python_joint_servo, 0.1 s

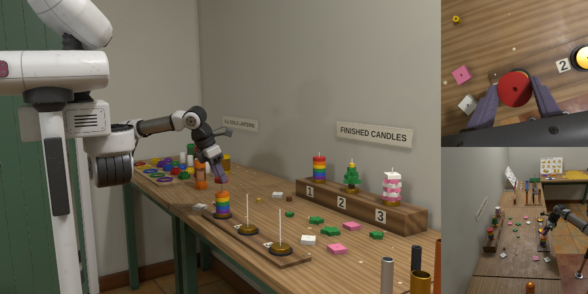R joints -96 93 73 135 90 84 -40, 607 159 151, 37 0 -93, 1 -100 0, 47. Torso joints 579. Base. Camera 161 -1128 483, 32 93 -17, 94 -33 -3
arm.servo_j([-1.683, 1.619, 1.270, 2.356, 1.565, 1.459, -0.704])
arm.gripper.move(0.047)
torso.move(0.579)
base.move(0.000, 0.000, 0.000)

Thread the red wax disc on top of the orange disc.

arm.servo_j([-1.688, 1.601, 1.312, 2.370, 1.607, 1.441, -0.707])
arm.gripper.move(0.040)
